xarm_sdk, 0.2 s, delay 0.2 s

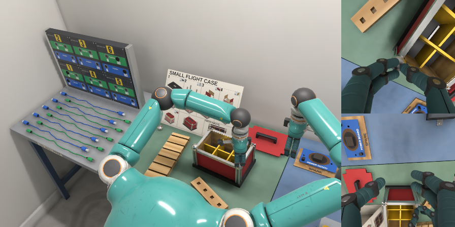R 496 -268 248, 0 0 -100, -100 0 0, 45, tips 0 -32 145, 12 30 146, -12 30 147. L 423 -89 158, 0 -1 -100, 89 45 0, 0, tips 0 11 146, 12 -6 144, -12 -5 143. Base. Camera -337 -371 1124, 60 47 -65, 52 -84 -12
right.set_servo_cartesian([495.7, -268.1, 248.1, 179.9, -0.2, -90.1])
right.set_gripper_position(302)
right.move_thumb(0.0, -31.6, 145.1)
right.move_index(11.5, 30.2, 146.5)
right.move_middle(-11.5, 30.3, 146.7)
left.set_servo_cartesian([423.1, -89.3, 158.1, -179.7, 0.5, 116.7])
left.set_gripper_position(0)
left.move_thumb(0.0, 11.4, 145.5)
left.move_index(11.5, -6.4, 143.6)
left.move_middle(-11.5, -4.8, 143.4)
base.move(0.0, 0.0, 0.0)

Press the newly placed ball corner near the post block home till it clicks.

right.set_servo_cartesian([497.8, -268.7, 247.5, 179.8, -0.1, -90.1])
right.set_gripper_position(304)
right.move_thumb(0.0, -31.0, 145.0)
right.move_index(11.5, 30.5, 146.4)
right.move_middle(-11.5, 30.1, 146.6)
left.set_servo_cartesian([426.1, -87.8, 150.8, -179.9, -0.1, 116.7])
left.set_gripper_position(311)
left.move_thumb(0.0, 30.7, 145.5)
left.move_index(11.5, -38.4, 149.3)
left.move_middle(-11.5, -40.8, 148.6)
base.move(0.1, 0.0, 0.0)
